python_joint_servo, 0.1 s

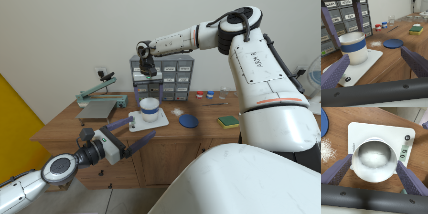R joints -43 137 32 82 -55 76 -129, 513 -378 921, 2 -1 -100, 56 83 0, 107. L joints 78 15 -98 97 139 -2 118, 416 -241 911, 7 -98 -18, -100 -7 0, 128. Torso joints 254. Camera 131 -64 1240, 56 -59 -58, -72 -69 0
right.servo_j([-0.753, 2.384, 0.566, 1.425, -0.962, 1.324, -2.251])
right.gripper.move(0.107)
left.servo_j([1.361, 0.267, -1.712, 1.698, 2.421, -0.038, 2.058])
left.gripper.move(0.128)
torso.move(0.254)

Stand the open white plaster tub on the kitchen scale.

right.servo_j([-0.751, 2.381, 0.563, 1.432, -0.964, 1.321, -2.248])
right.gripper.move(0.128)
